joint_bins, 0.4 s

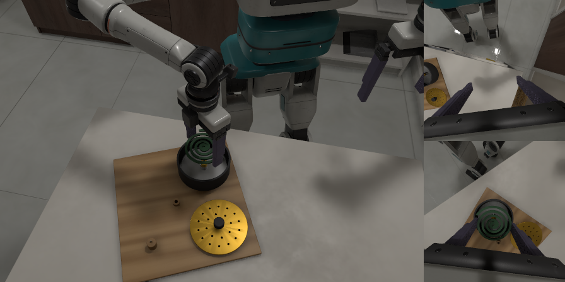R joints 117 66 -118 116 -82 82 -71, 399 -316 114, 0 0 -100, 89 46 0, 94. L joints 111 29 -87 97 -70 101 -109, 428 103 261, 0 0 -100, 0 100 0, 128. Torso joints 351. Base. Camera 881 -391 813, -57 11 -81, 19 98 0

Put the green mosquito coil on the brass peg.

124 128 127 128 125 125 128 175 128 128 128 128 128 128 128 255 128 128 128 128
